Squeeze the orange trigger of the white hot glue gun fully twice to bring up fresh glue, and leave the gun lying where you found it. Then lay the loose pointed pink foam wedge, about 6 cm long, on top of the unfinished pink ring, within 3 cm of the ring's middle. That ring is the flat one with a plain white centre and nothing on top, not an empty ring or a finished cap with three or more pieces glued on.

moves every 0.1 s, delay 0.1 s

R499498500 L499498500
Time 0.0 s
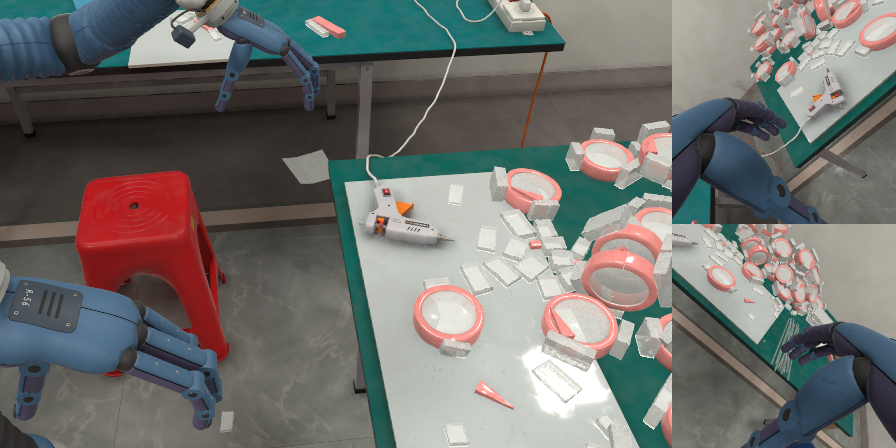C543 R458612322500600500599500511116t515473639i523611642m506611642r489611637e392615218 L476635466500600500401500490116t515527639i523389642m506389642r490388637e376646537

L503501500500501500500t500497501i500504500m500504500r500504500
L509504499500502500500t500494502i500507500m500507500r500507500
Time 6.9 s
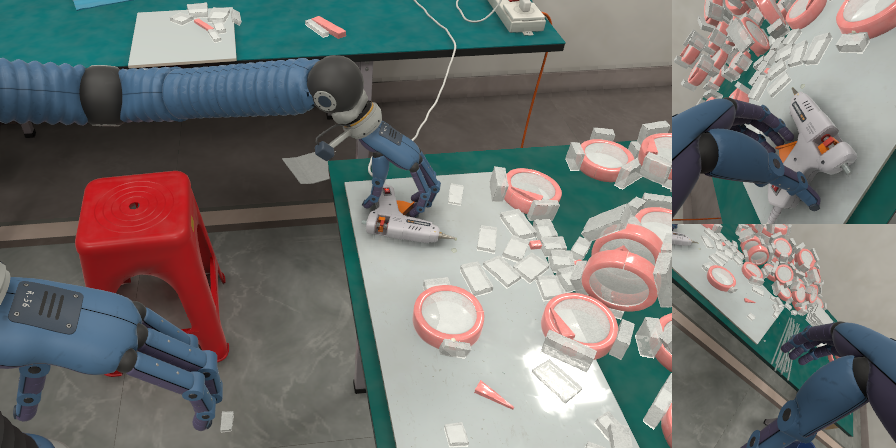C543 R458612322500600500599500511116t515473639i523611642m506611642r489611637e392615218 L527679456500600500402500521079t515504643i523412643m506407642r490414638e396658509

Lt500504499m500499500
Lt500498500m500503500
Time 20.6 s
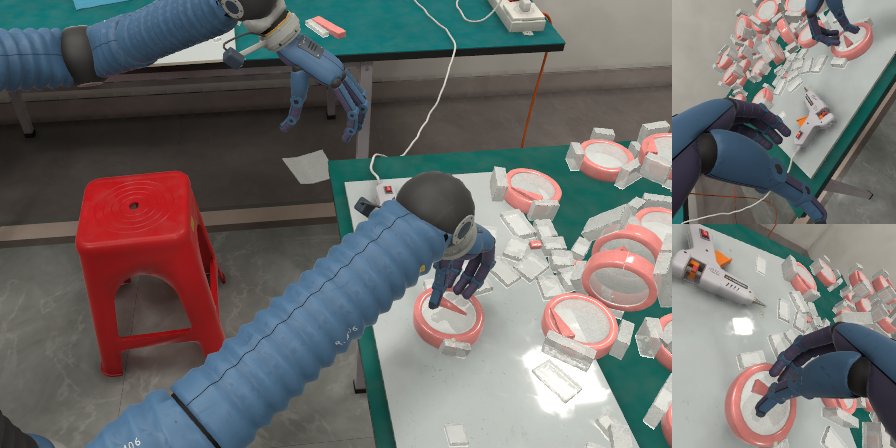C543 R542668399495600495570507572036t515517644i523568642m506568642r490565637e436633306 L496646465500600500402500521089t515511641i523407642m506407642r489406638e382649531

R492468493t500488499i500511500m500511500r500513500
R483463485t500490499r500511500
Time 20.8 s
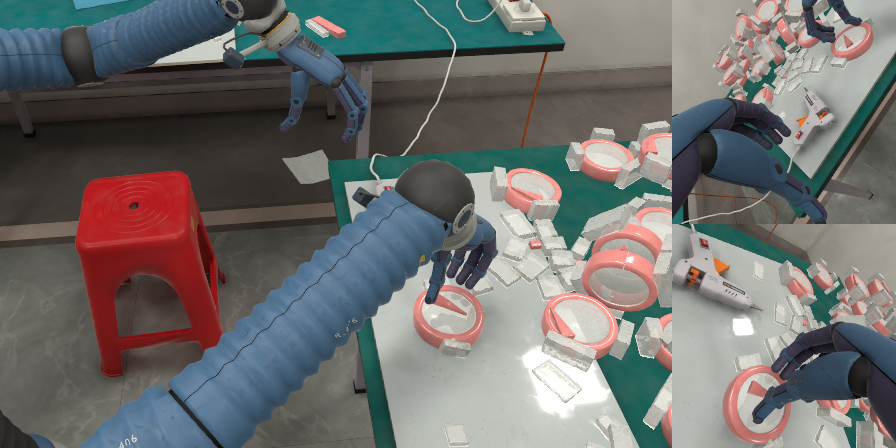C543 R540662398495600495570507571051t515509644i523575642m506575642r490574637e437630303 L496646465500600500402500521089t515510641i523407642m506407642r489406638e382649531

R473465479r500506500
R467470473
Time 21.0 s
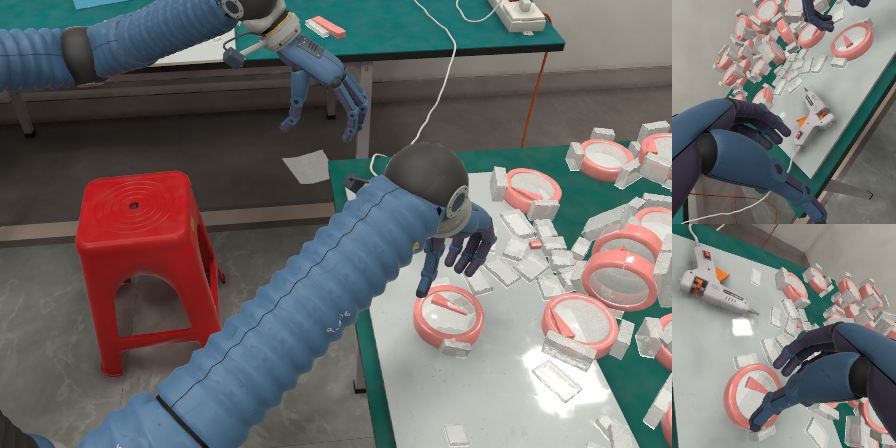C543 R535655394496600495570507571060t515504643i523579642m506579642r490579637e436629296 L496646465500600500402500521089t515511641i523407642m506407642r489406638e382649531

R465474472
R468478474e493498467
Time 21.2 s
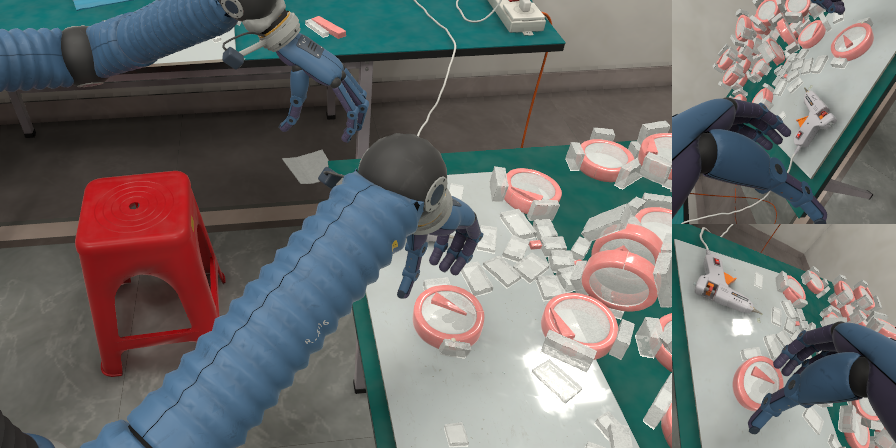C543 R528649388496600495570506571060t515504643i523579642m506579642r489579637e434629287 L496646465500600500402500521089t515511641i523407642m506407642r489406638e382649531

R472481479
R480486485
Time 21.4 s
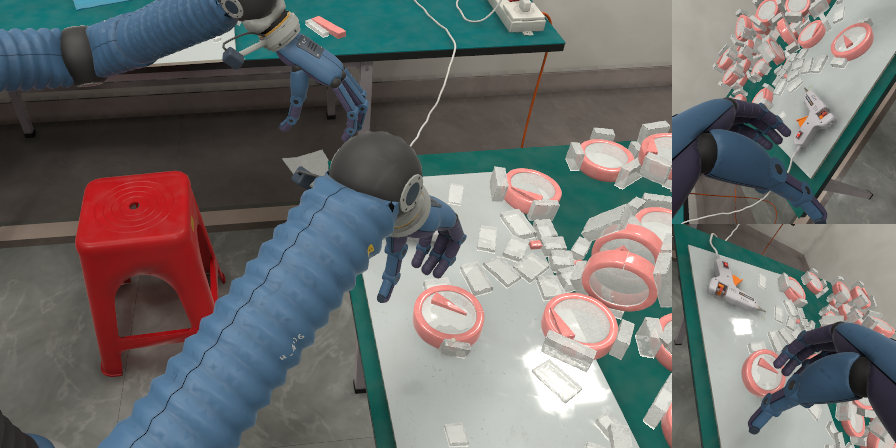C543 R522645384496600495570506572060t515504643i523579642m506579642r489579637e432628280 L496646465500600500402500521089t515510641i523407642m506407642r489406638e382649531

R487492490
R493495494
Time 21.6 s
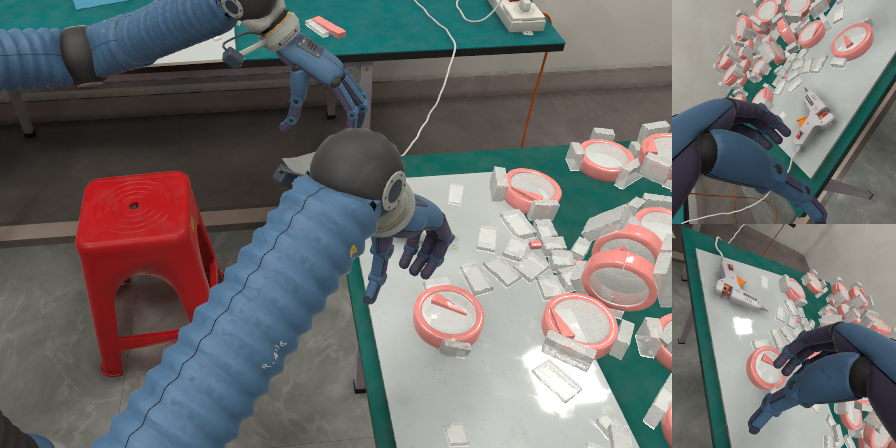C543 R519644382496600495570506571060t515504643i523579642m506579642r489579637e431628278 L496646465500600500402500521089t515511641i523407642m506407642r489406638e382649531

R497497497
hold
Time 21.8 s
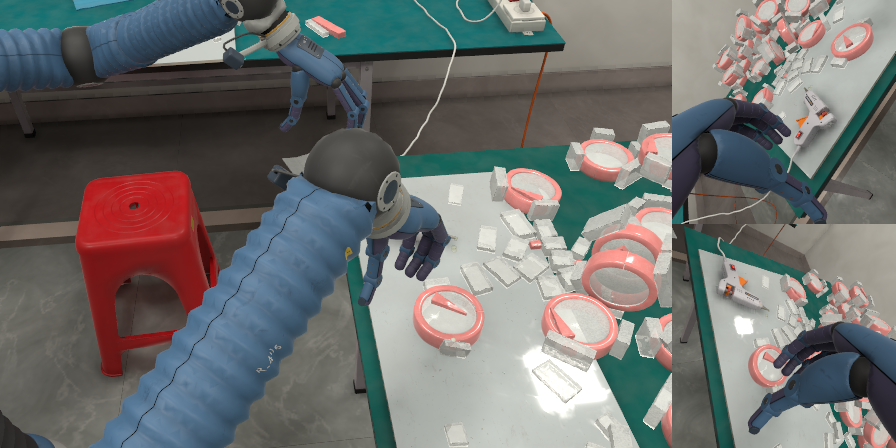C543 R518643381495600495570507571060t515504643i523579642m506579642r489579637e431628277 L496646465500600500402500521089t515511641i523407642m506407642r489406638e382649531

hold
hold
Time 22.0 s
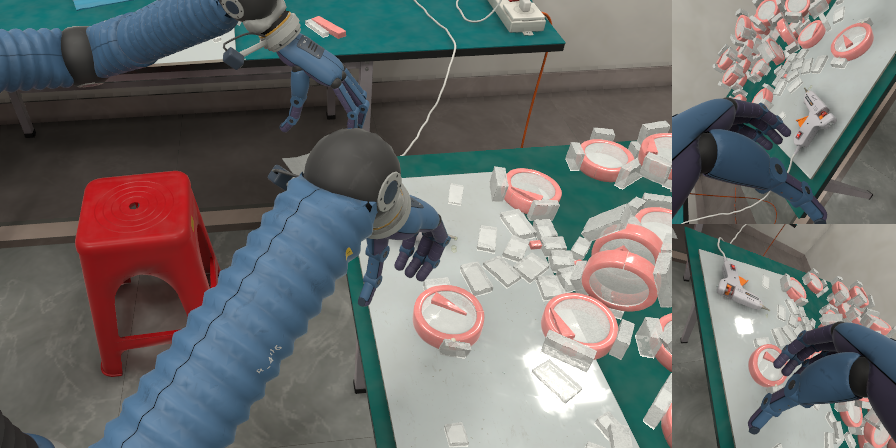C543 R518643381495600495570507571060t515504643i523579642m506579642r489579637e431628277 L496646465500600500402500521089t515510641i523407642m506407642r489406638e382649531

hold
hold
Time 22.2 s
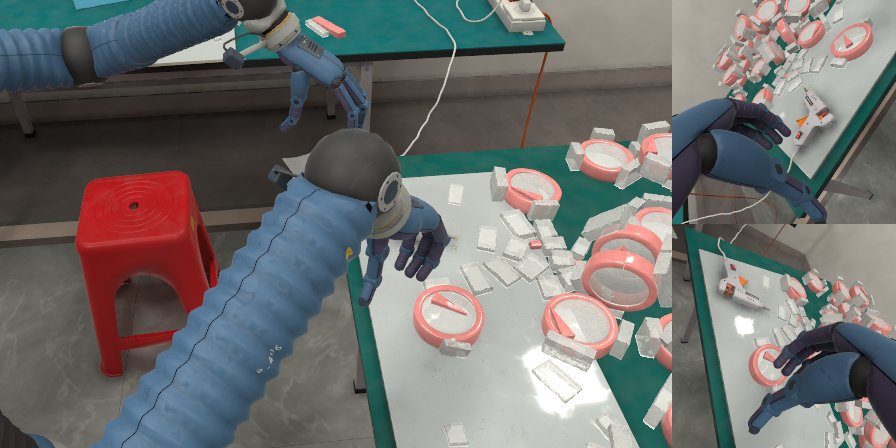C543 R518643381495600495570507571060t515504643i523579642m506579642r489579637e431628277 L496646465500600500402500521089t515510642i523407642m506407642r489406638e382649531

R499498499
hold
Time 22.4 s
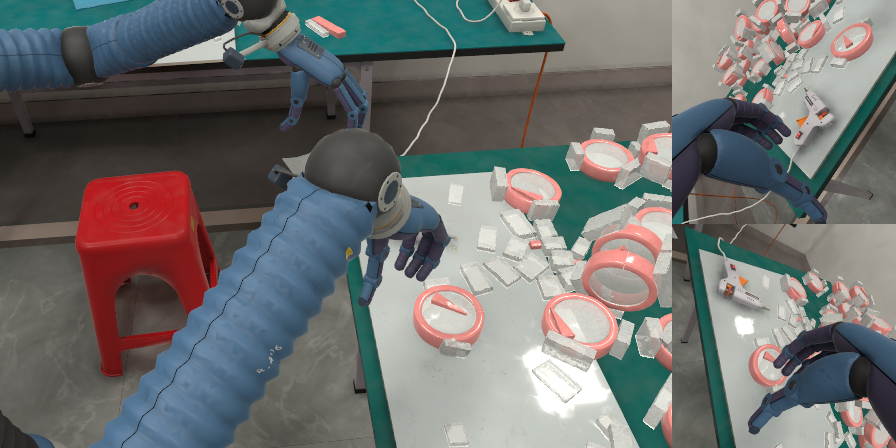C543 R518643381495600495570507571060t515504643i523579642m506579642r489579637e431628277 L496646465500600500402500521089t515511641i523407642m506407642r489406638e382649531

hold
hold
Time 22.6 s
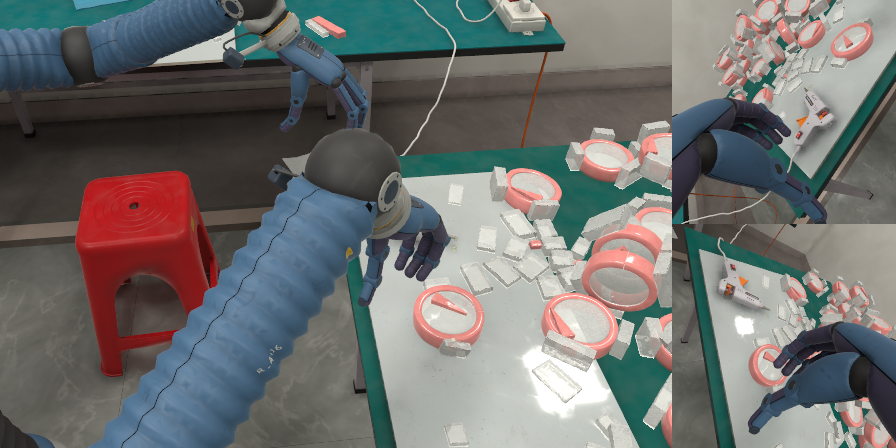C543 R518643381495600495570507571060t515504643i523579642m506579642r489579637e431628277 L496646465500600500402500521089t515511641i523407642m506407642r489406638e382649531

done
